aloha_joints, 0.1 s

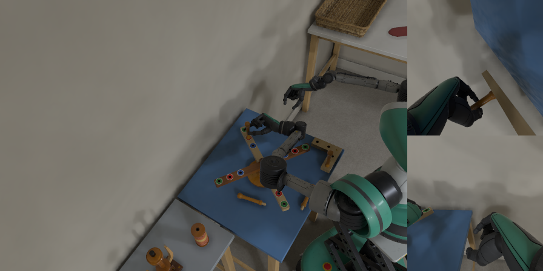R joints 81 30 -81 63 108 -38 15, 663 -34 95, -17 63 -76, 97 25 -1, 21, tips 15 22 124, 15 73 126, 6 43 74, -10 40 66, -21 39 59. L joints 87 25 -107 86 -2 -103 23, 622 228 141, 21 98 -2, -98 21 1, 7, tips 15 -31 124, 16 -61 126, 7 -45 63, -10 -43 56, -22 -42 51. Torso joints 230. Base. Camera -185 711 1401, 57 -19 -80, -49 -86 -15
[1.523, 0.442, -1.862, 1.506, -0.034, -1.803, 0.398, 0.07, 0.015, -0.031, 0.124, 0.016, -0.061, 0.126, 0.007, -0.045, 0.063, -0.010, -0.043, 0.056, -0.022, -0.042, 0.051, 1.420, 0.529, -1.411, 1.098, 1.887, -0.666, 0.261, 0.22, 0.015, 0.022, 0.124, 0.015, 0.073, 0.126, 0.006, 0.043, 0.074, -0.010, 0.040, 0.066, -0.021, 0.039, 0.059, 0.230, 0.000, 0.000, 0.000]

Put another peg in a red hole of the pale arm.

[1.523, 0.439, -1.861, 1.505, -0.034, -1.804, 0.398, 0.16, 0.015, -0.024, 0.124, 0.015, -0.069, 0.126, 0.007, -0.045, 0.065, -0.010, -0.042, 0.057, -0.021, -0.040, 0.053, 1.420, 0.529, -1.411, 1.098, 1.887, -0.666, 0.261, 0.21, 0.015, 0.022, 0.124, 0.014, 0.072, 0.126, 0.006, 0.044, 0.074, -0.010, 0.040, 0.066, -0.021, 0.039, 0.059, 0.230, 0.000, 0.000, 0.000]
